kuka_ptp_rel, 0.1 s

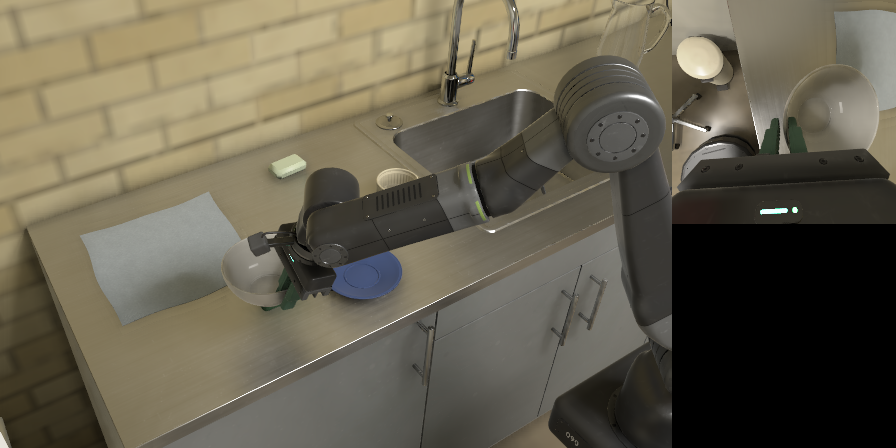R joints 36 36 78 -7 46 152, 500 -422 1035, 22 -27 -94, -9 -96 26, 12. Torso joints 474. Camera 846 290 1833, -41 -66 -64, -85 53 -1

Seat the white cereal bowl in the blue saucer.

PTP_REL {A1 1.44, A2 -1.66, A3 2.74, A4 -0.38, A5 -0.96, A6 0.71}
GRIP(0.5)
